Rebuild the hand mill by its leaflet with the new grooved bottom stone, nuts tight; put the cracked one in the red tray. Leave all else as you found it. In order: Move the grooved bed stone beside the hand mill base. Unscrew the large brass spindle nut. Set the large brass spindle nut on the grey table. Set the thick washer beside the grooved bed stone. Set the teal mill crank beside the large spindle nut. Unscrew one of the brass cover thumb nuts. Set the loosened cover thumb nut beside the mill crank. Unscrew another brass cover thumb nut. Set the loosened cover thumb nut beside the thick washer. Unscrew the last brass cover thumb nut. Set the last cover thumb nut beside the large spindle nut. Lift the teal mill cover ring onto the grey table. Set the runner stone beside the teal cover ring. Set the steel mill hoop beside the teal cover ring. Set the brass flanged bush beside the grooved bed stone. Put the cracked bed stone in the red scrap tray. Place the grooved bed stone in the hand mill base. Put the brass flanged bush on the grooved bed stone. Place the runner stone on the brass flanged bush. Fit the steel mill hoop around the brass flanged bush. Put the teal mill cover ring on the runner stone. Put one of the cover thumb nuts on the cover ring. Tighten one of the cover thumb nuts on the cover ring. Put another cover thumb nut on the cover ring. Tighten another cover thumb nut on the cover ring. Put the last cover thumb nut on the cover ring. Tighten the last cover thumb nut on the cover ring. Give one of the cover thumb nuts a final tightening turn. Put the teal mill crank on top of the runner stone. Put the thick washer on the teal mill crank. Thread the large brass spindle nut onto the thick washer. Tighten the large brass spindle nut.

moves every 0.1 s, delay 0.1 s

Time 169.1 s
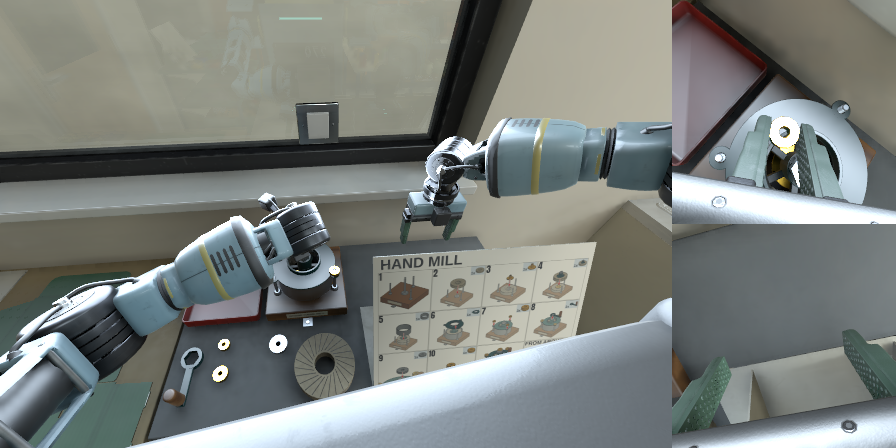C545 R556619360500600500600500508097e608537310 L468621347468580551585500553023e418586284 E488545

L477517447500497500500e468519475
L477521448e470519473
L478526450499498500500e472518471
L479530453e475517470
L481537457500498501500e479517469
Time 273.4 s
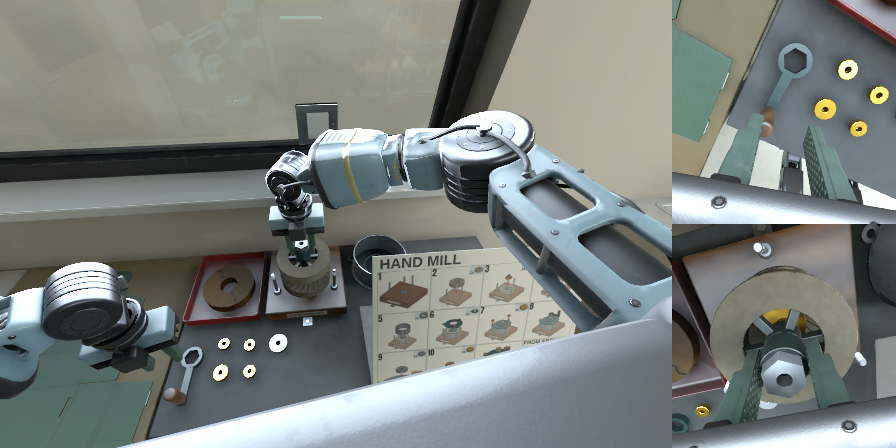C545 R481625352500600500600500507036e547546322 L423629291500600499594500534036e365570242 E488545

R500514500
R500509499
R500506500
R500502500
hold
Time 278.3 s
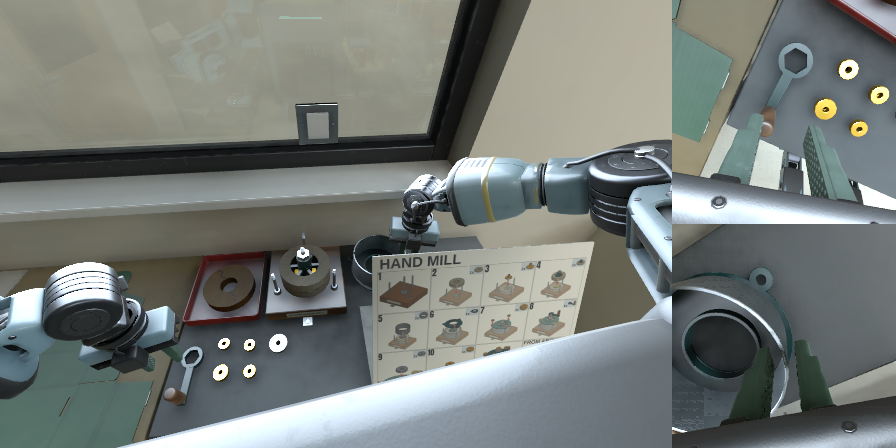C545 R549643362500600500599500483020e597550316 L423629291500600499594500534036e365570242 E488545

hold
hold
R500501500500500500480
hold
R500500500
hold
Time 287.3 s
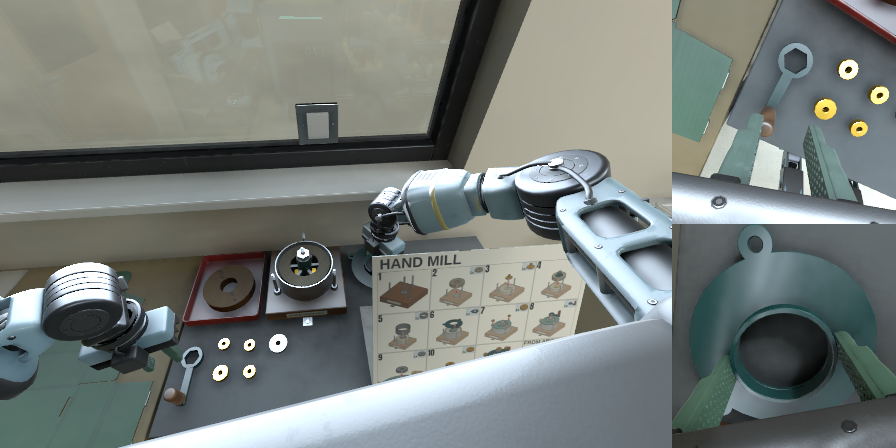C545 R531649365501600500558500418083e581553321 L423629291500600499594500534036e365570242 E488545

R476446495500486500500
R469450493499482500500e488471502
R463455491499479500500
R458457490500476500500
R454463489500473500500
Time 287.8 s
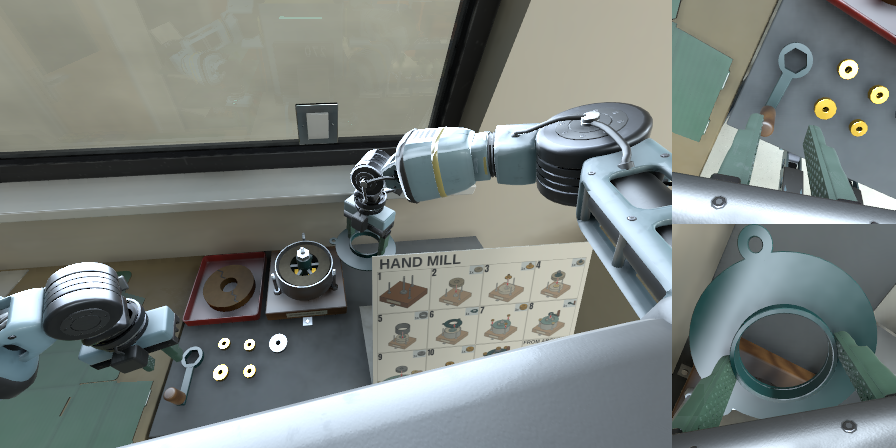C545 R516623361500600500580500440083e574538322 L423629292500600499594500534036e365570242 E488545

R451467489500471500500
R449474488500470500500
R446481487500469500500
R452496488500472500500
R462511490500477500500
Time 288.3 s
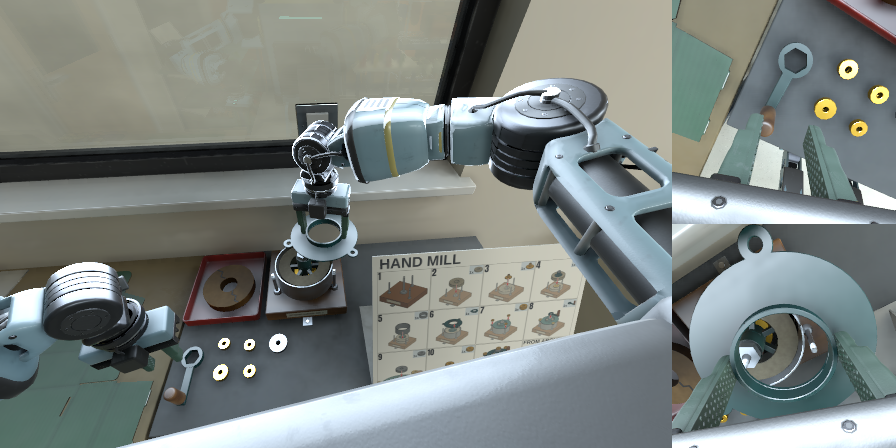C545 R489609355501600501600500492083e554536323 L423629291500600499594500534036e365570242 E488545

R478526495500487500500e477516498
R492534499e488517499
R500530500500500501500
R501519500
R500508500
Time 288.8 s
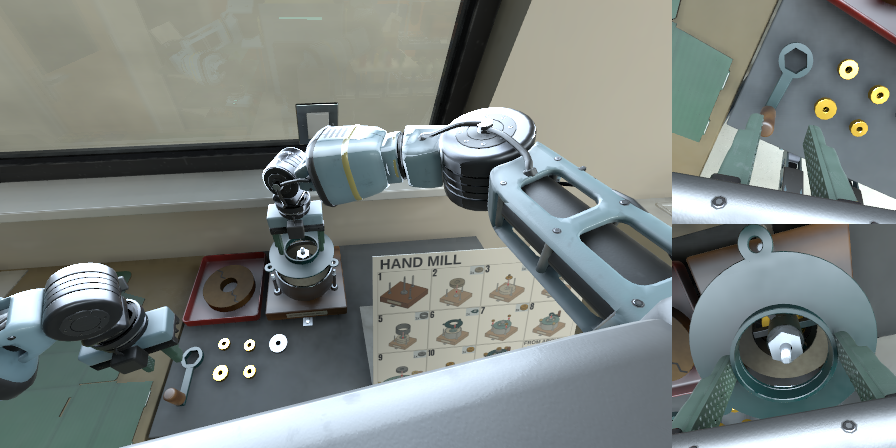C545 R481623352500600501600500508083e547544322 L423629291500600499594500534036e365570242 E488545

hold
R500500500
hold
hold
R501501500501500499500
R501504499
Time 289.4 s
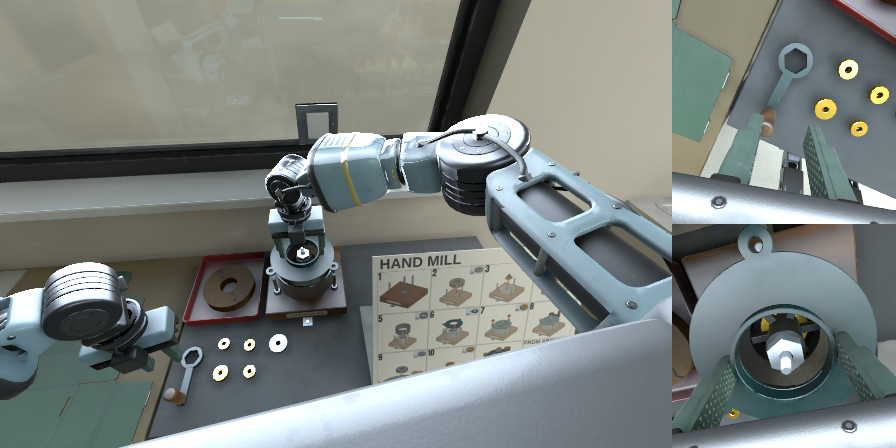C545 R481624353500600501600500508083e547545322 L423629291500600499594500534036e365570242 E488545

R500505499501499499500
R501505499
R501505500
R500505500
R500505500
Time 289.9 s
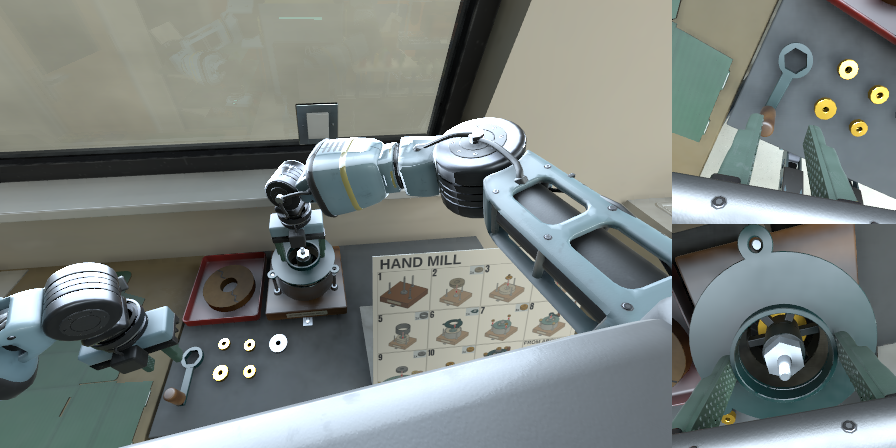C545 R481627352502600502600498509083e546547322 L423629291500600499594500534036e365570242 E488545

R500505500
R500505500
R500505500
R500505500
R500504500
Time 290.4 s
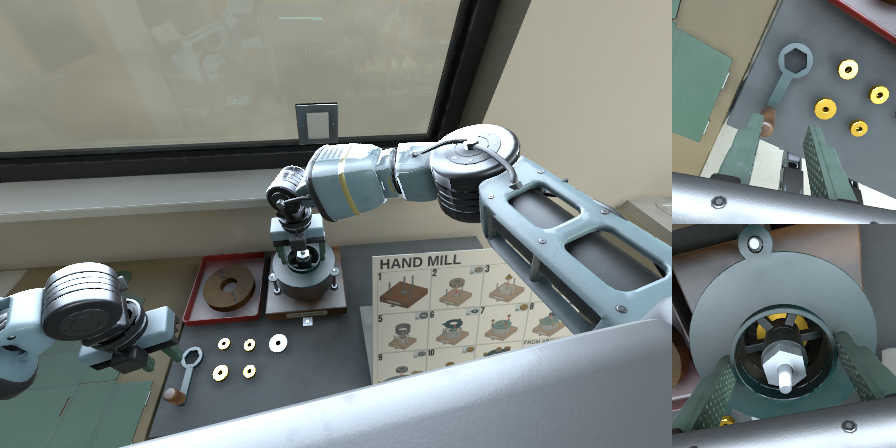C545 R481631352502600502600498509083e546549322 L423629291500600499594500534036e365570242 E488545

R500502500
R500502500
hold
R500499500500500500500
R500499500500500499500
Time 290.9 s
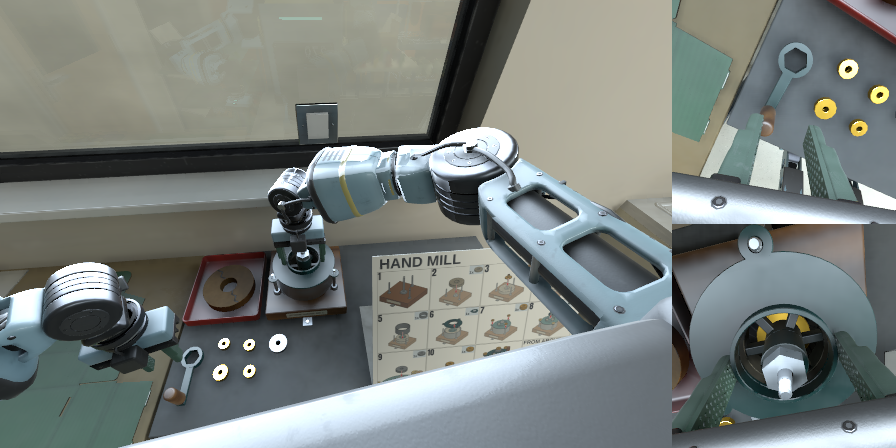C545 R481631353500600502600499509083e546549322 L423629291500600499594500534036e365570242 E488545

hold
hold
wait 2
R500500500501500500515
R500500500501500499500
hold
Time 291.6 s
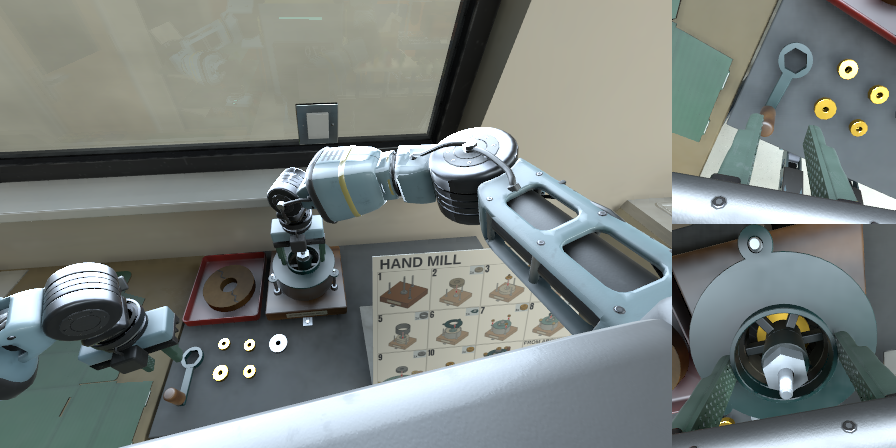C545 R481631352501600503600499509092e546549322 L423629291500600499594500534036e365570242 E488545

hold
hold
hold
R500490500 L511506501
R503478500 L523513502
R514467502 L537520503
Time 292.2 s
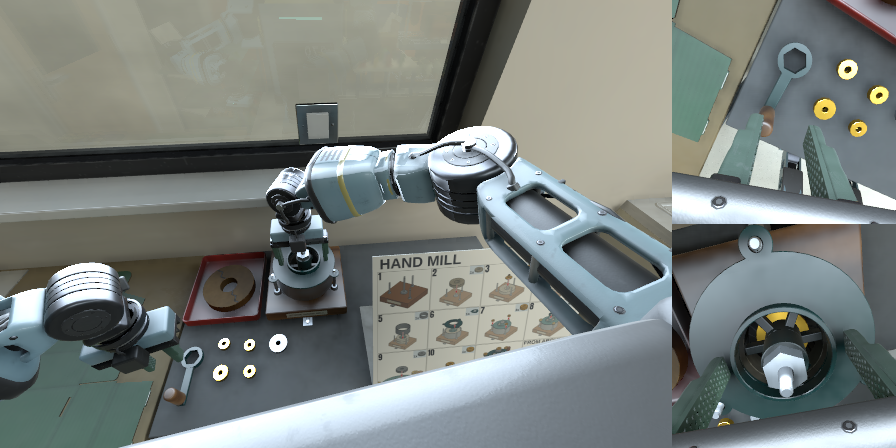C545 R481628352502600503600498509098e547546322 L426630292500600499594500534036e367573245 E488545

R528465504499501500500 L546526504
R542472506 L550530504
R552483506499500500500 L548530503
R557491507 L538526502
R558496507499500501500e551492495 L526521502e520514513
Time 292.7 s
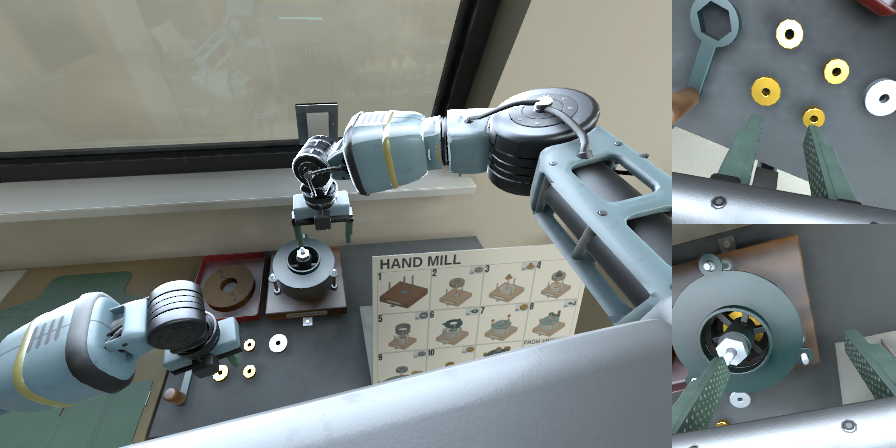C545 R501614355502600502600498508098e570536323 L450645293500600499594500534036e383588259 E488545

R557501507 L512512501
R558503507499500500500
R557505507 L500500500
R557507507499500500500 L500500500
R556509507
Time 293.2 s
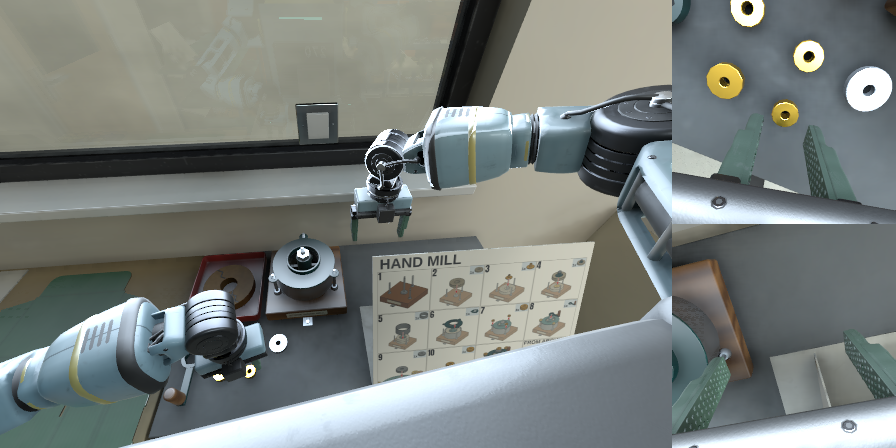C545 R532615359501600502600499509098e595537317 L455649294500600499594500534036e386589261 E488545

R553509506499500500500e532503485
R543508505499500500500
R530505504
R516504502
hold
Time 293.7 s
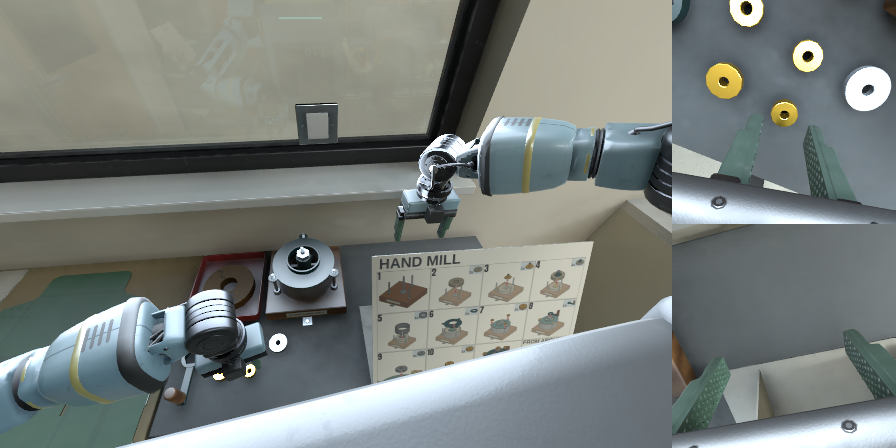C545 R555619361500600500600500509098e607539311 L455649294500600499594500534036e386589261 E488545

hold
hold
L499510502
L499519503
L500520501
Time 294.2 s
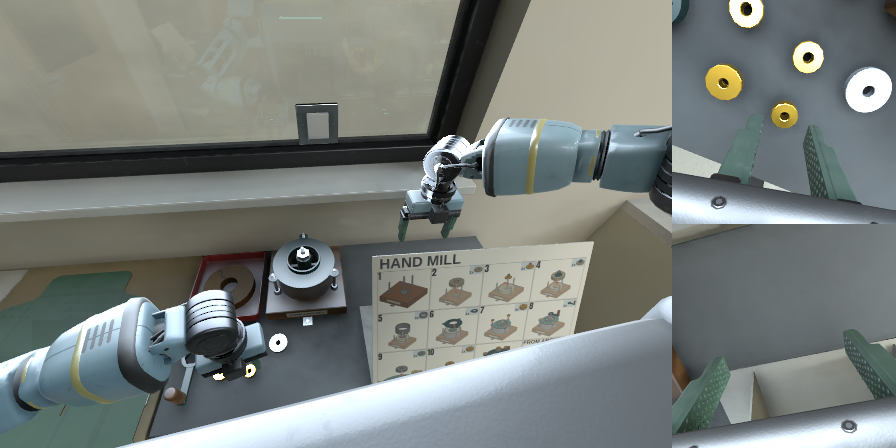C545 R555619362500600500600500509098e607539311 L454652294500600499594500534036e386591260 E488545

L500515500501500500500
L500508500
L500503500
hold
hold
L500500500500500500477
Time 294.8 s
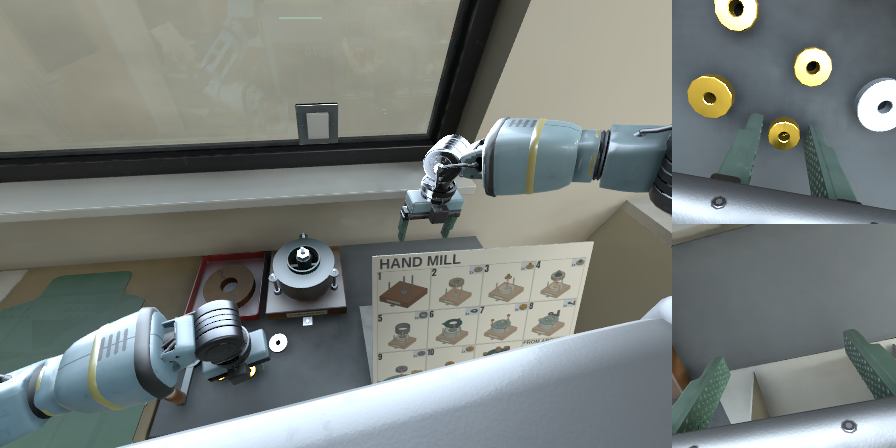C545 R555619362500600500600500508098e607538311 L454658295500600500594500534036e387592259 E488545

hold
hold
hold
hold
hold
L503489503
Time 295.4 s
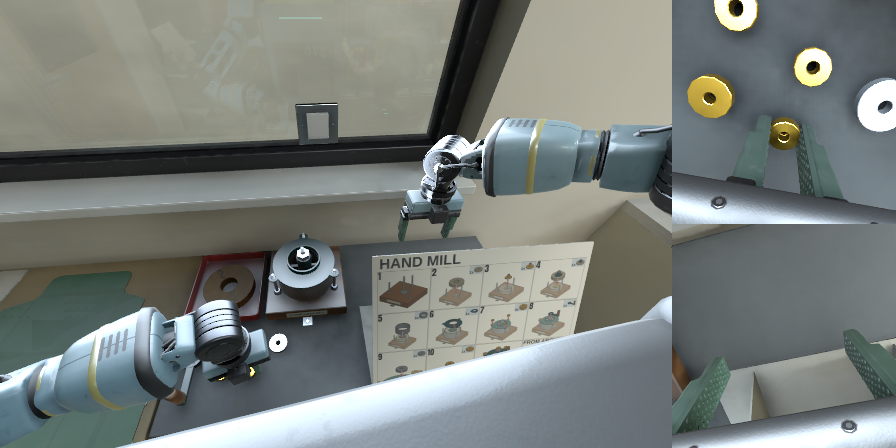C545 R555619362500600500600500508098e607538311 L454658295500600500594500534023e387592259 E488545

L507477507
L517467519500502500500
L527463529500504500500
L534462535499504500500e532486540
L536465537500504500500e536484539
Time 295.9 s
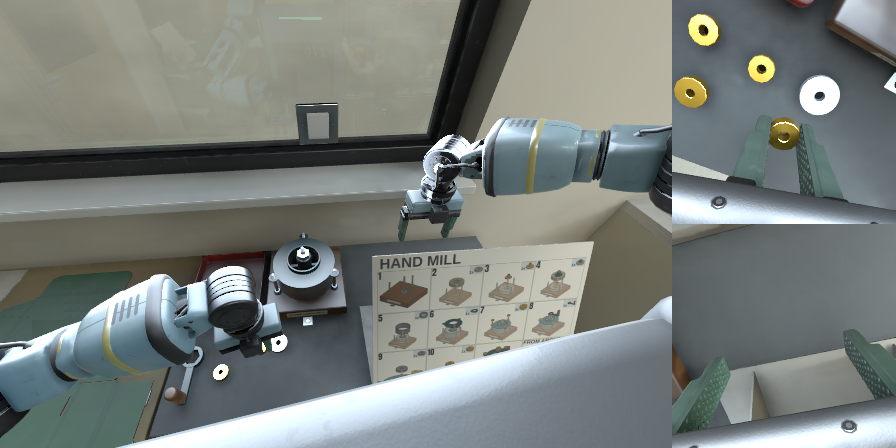C545 R555619361500600500600500508098e607538311 L465641306500600500595500530023e396588272 E488545

L537467539500505500500e540483537
L538469539500505500500e542481533
L539471540500505500500
L539473542501505500500
L540476542501505500500
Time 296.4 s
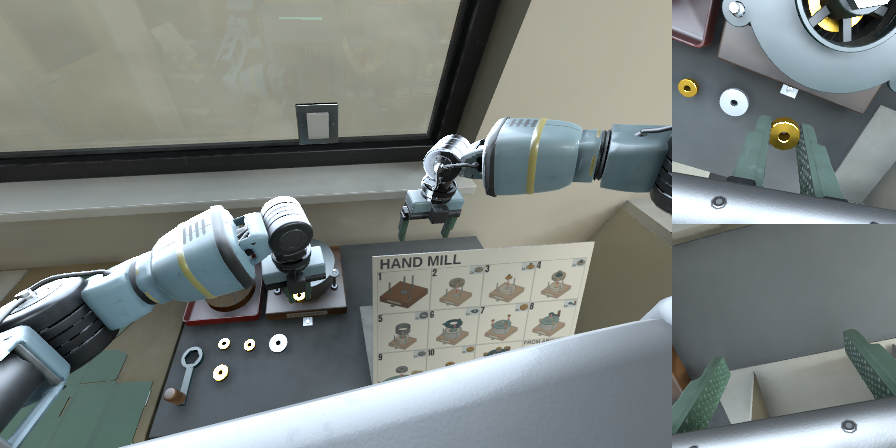C545 R555619361500600500600500508098e607538311 L486625327500600499598500521023e420577289 E488545

L539481540501505500500
L531492532
L521501523501502499500
L509504512
L502502504
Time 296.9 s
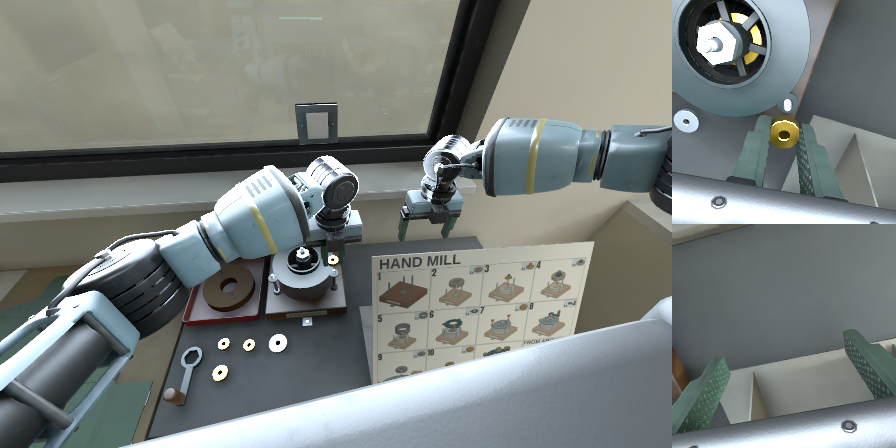C545 R555619361500600500600500508098e607538311 L500621342500600499599500515023e440570294 E488545

hold
hold
hold
L500503500500501500500
L500505501
L500506501
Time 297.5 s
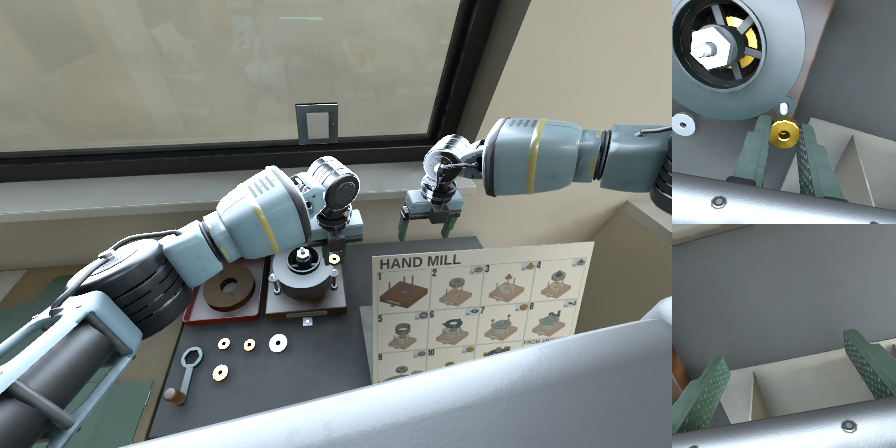C545 R555619361500600500600500508098e607538311 L500622342501600500599499515023e440571294 E488545

L500505500501500500500
L499505500
L499505500
L500506500
L500506500
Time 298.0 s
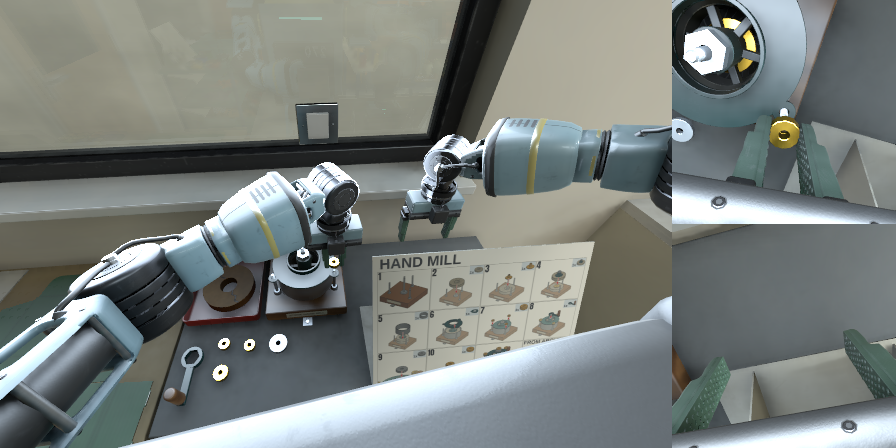C545 R555619361500600500600500508098e607538311 L500625343501600501599499514023e440572294 E488545

L500505500
L500505500
L500506500
L500506500
L500505500
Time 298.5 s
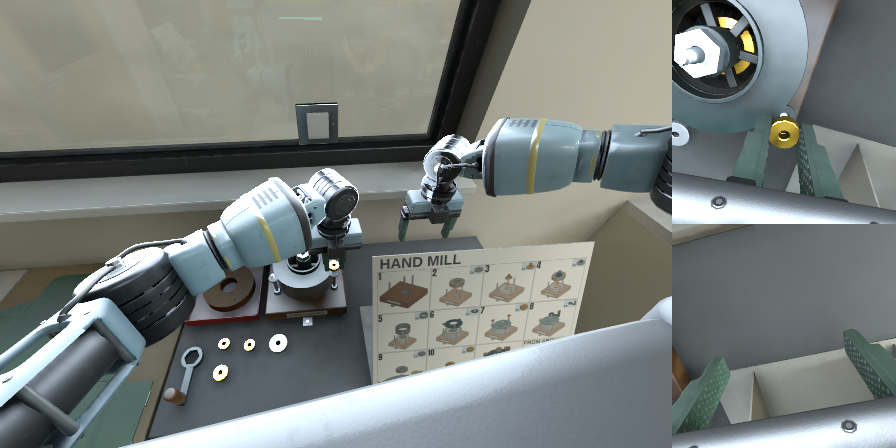C545 R555619361500600500600500508098e607538311 L500628343501600501599499514023e441574293 E488545

L500505500
L500505500
L500505500
L500506500
L500505500
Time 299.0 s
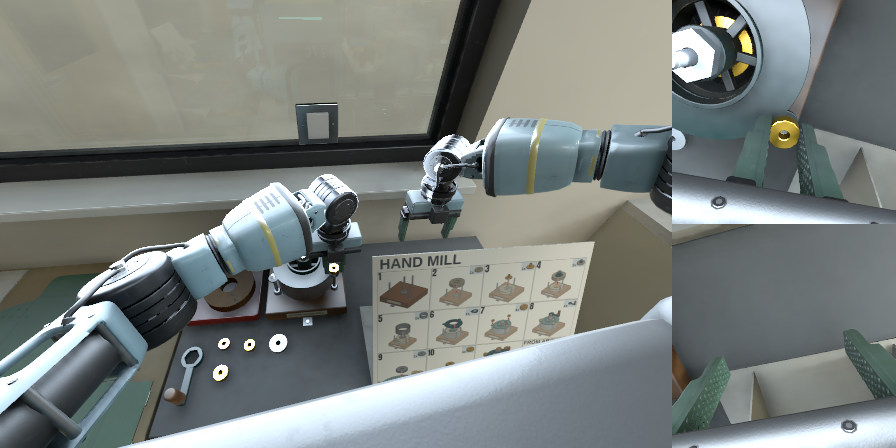C545 R555619361500600500600500508098e607538311 L500631342501600501599499514023e441575293 E488545

L500500500
hold
hold
hold
hold
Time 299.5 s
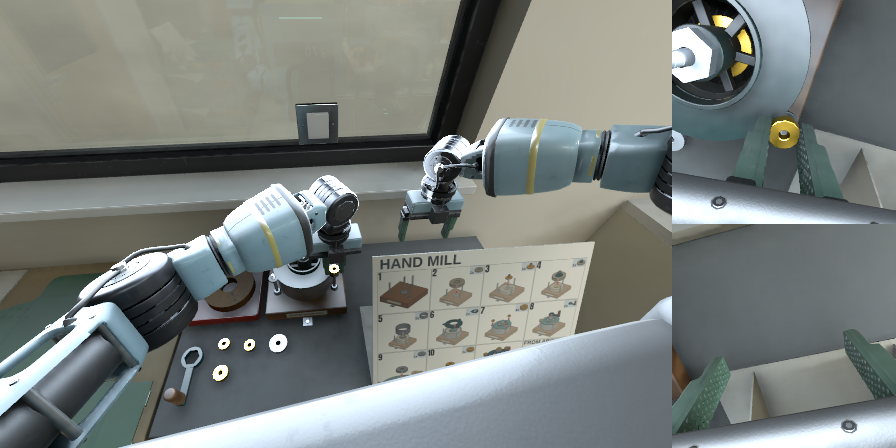C545 R555619361500600500600500508098e607538311 L500631342500600501599499514023e441575293 E488545

hold
L500500500500522500500
L500500500500545500500
L499500500500554500500
L499500500500553500500
L499500500500554500500e499491503
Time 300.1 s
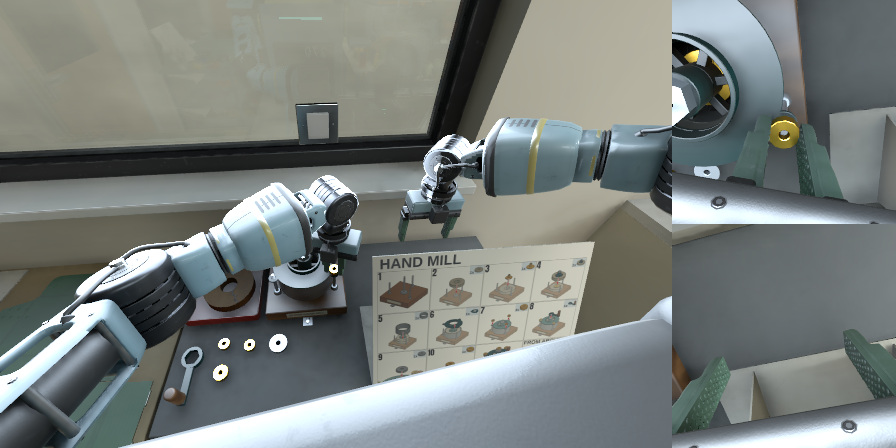C545 R555619361500600500600500508098e607538311 L500631342501600500589499454023e440573293 E488545

L499500500500554500500
L499500500500554500500
L499500500500554500500
L499500500500554500500
L499500500500554500500e501492503
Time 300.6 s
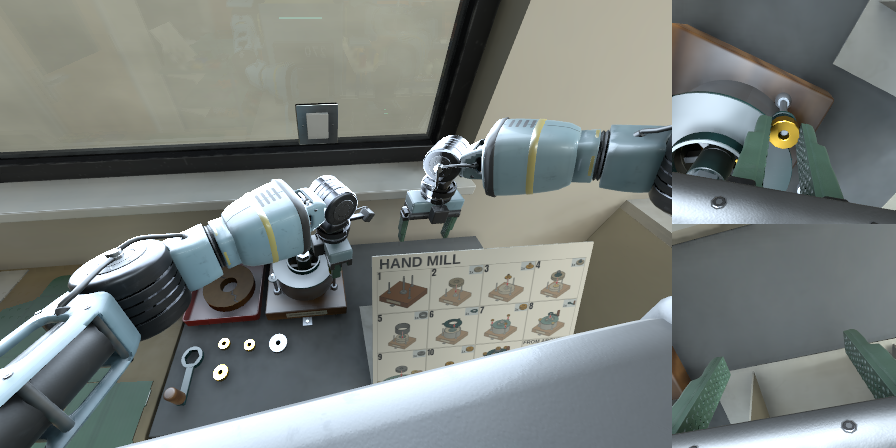C545 R555619361500600500600500508098e607538311 L500631343501600499510499400023e440570294 E488545

L499500500500554500500
L499500500500554500500
L499500501500554501500
L499500501500554501500
L499500501500554500500
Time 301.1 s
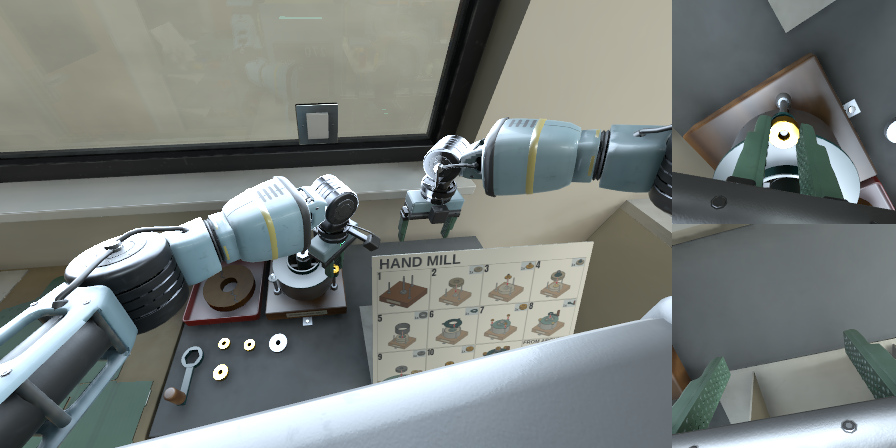C545 R555619362500600500600500508098e607539311 L500631343500600499421499438023e441567295 E488545

L499500501500553500500e500493502
L499500501500554501500
L499500501500554501500
L499500501500554500500
L499500501500550500500
